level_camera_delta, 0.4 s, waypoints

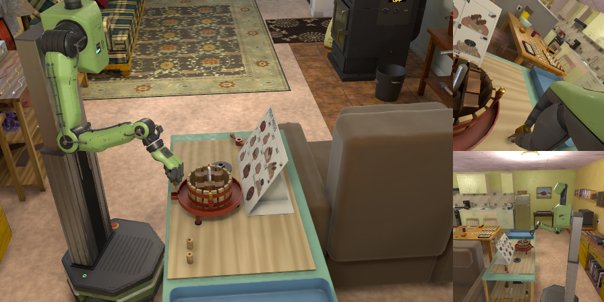R -205 1062 1354, 1 99 -10, 86 -6 -51, 4, tips 20 34 124, 16 59 125, 7 45 62, -10 43 56. Base. Camera 1292, -1 57 82, 100 1 0

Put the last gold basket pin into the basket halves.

R494493509501499501496t500528488i506473487m500500500r500500500 B500500500
